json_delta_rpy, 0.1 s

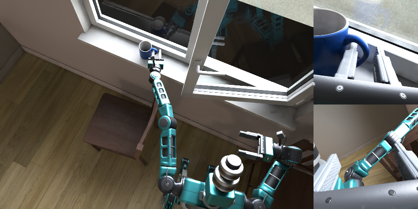R 283 -37 1220, 1 99 -14, 91 -7 -41, 94. L 802 477 939, 96 19 -20, 19 -98 0, 30. Camera 0 280 2241, 33 8 -94, 25 -97 1

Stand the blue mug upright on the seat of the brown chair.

{}
